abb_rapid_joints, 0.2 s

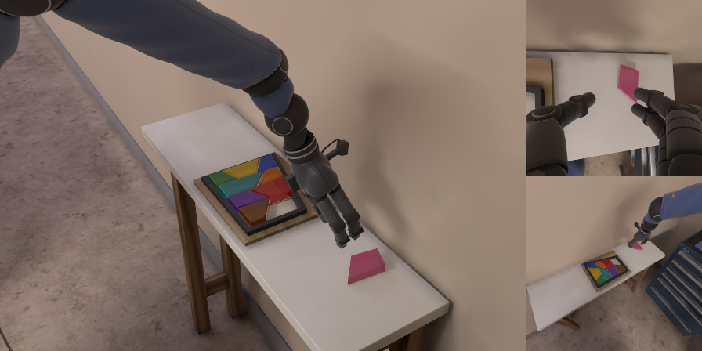R joints 19 134 -57 113 -41 6 -129, 329 -939 95, 11 -34 -93, -72 -67 16, 62, tips 0 -43 176, 15 41 178, -15 41 178. Torso joints 602. Base. Camera -515 -1110 820, 76 29 -58, 33 -94 -3
MoveAbsJ [19.0,133.8,-57.4,113.1,-40.8,5.7,-128.6], vmax, fine, tool0;
g_MoveTo 61.9;
Set_thumb [0.0,-43.1,176.4];
Set_index [15.2,41.4,178.0];
Set_middle [-15.2,41.3,178.0];
Set_torso [602.0];
Set_base [0.0,0.0,0.0];

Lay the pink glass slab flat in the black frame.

MoveAbsJ [19.2,132.6,-59.7,109.9,-39.4,5.9,-130.2], vmax, fine, tool0;
g_MoveTo 62.6;
Set_thumb [0.0,-43.3,176.4];
Set_index [15.2,41.8,178.0];
Set_middle [-15.2,42.1,178.0];
Set_base [-0.1,0.0,0.0];
